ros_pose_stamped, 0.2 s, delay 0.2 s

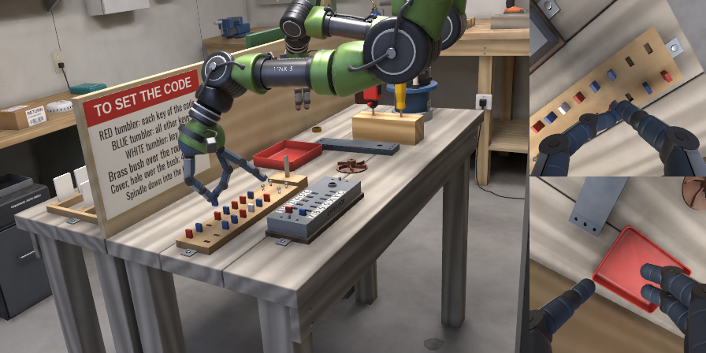R 466 -380 150, 0 0 -100, -29 96 0, 45, tips 0 -31 145, 12 30 146, -12 30 146. L 565 122 88, -8 3 -100, 88 47 -5, 45, tips 0 7 145, 12 -103 128, -12 -7 144. Base. Camera 197 1098 490, 24 -91 -34, -97 -22 -10
right_pose: {position: {x: 0.4656, y: -0.3803, z: 0.1504}, orientation: {x: -0.146, y: 0.989, z: 0.000, w: 0.000}}
right_gripper: {position: 0.0445}
right_thumb: {thumb_x: 0.0000, thumb_y: -0.0313, thumb_z: 0.1453}
right_index: {index_x: 0.0115, index_y: 0.0304, index_z: 0.1463}
right_middle: {middle_x: -0.0115, middle_y: 0.0304, middle_z: 0.1463}
left_pose: {position: {x: 0.5652, y: 0.1224, z: 0.0882}, orientation: {x: -0.514, y: -0.857, z: 0.006, w: 0.041}}
left_gripper: {position: 0.0454}
left_thumb: {thumb_x: 0.0000, thumb_y: 0.0072, thumb_z: 0.1452}
left_index: {index_x: 0.0115, index_y: -0.1032, index_z: 0.1285}
left_middle: {middle_x: -0.0115, middle_y: -0.0074, middle_z: 0.1435}
base: {forward: 0.0000, left: 0.0000, turn_left: 0.000}

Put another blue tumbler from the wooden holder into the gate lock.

right_pose: {position: {x: 0.4653, y: -0.3803, z: 0.1506}, orientation: {x: -0.146, y: 0.989, z: 0.000, w: 0.000}}
right_gripper: {position: 0.0450}
right_thumb: {thumb_x: 0.0000, thumb_y: -0.0315, thumb_z: 0.1453}
right_index: {index_x: 0.0115, index_y: 0.0307, index_z: 0.1463}
right_middle: {middle_x: -0.0115, middle_y: 0.0307, middle_z: 0.1463}
left_pose: {position: {x: 0.4585, y: 0.1027, z: 0.0983}, orientation: {x: -0.515, y: -0.856, z: 0.008, w: 0.043}}
left_gripper: {position: 0.0305}
left_thumb: {thumb_x: 0.0000, thumb_y: 0.0021, thumb_z: 0.1429}
left_index: {index_x: 0.0115, index_y: -0.1033, index_z: 0.1283}
left_middle: {middle_x: -0.0115, middle_y: -0.0008, middle_z: 0.1409}
